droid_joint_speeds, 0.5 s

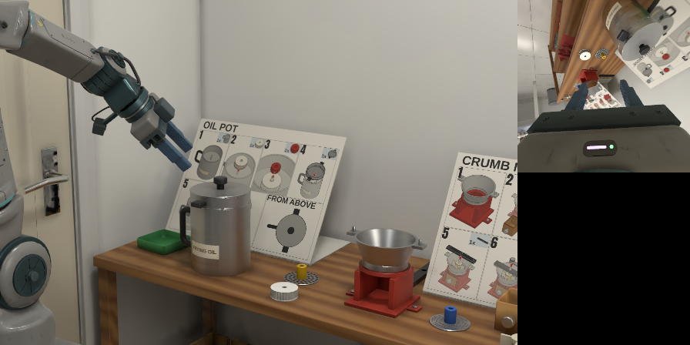R joints 4 -14 6 127 -41 41 95, 458 -74 288, 53 -43 -73, 82 49 31, 60. Torso joints 445. Camera -786 -906 618, 86 46 -24, 48 -88 1

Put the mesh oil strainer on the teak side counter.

[0.14, 0.06, 0.04, -0.01, 0.25, -0.40, 1.44, 0.45, 0.001]
